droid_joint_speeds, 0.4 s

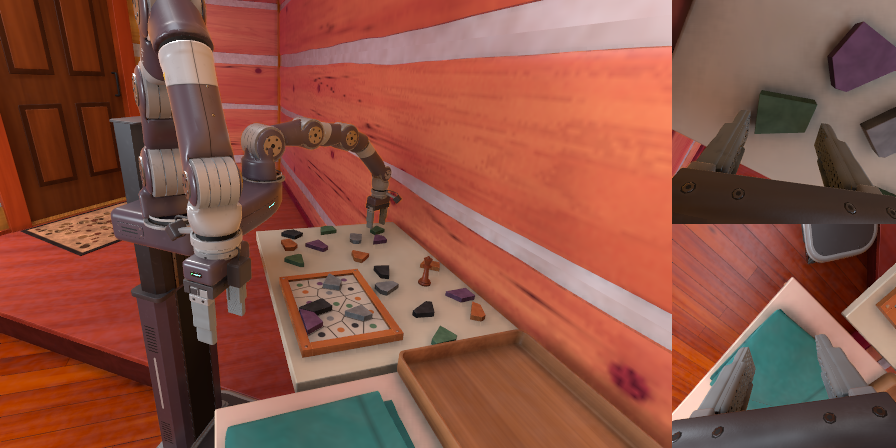R joints 38 15 16 120 0 30 -37, 307 -381 252, -1 0 -100, 1 100 0, 65. L joints 59 82 3 48 0 48 92, 336 655 40, -1 0 -100, -48 -88 0, 69. Torso joints 883. Base. Camera 608 -771 614, -28 88 -38, 94 32 5

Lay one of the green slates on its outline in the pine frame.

[0.00, 0.00, 0.00, 0.00, 0.00, 0.00, 0.00, 0.31, 0.00, 0.14, -0.02, -0.12, 0.00, 0.00, 0.00, 0.27, 0.000, 0.000, 0.000, 0.000]
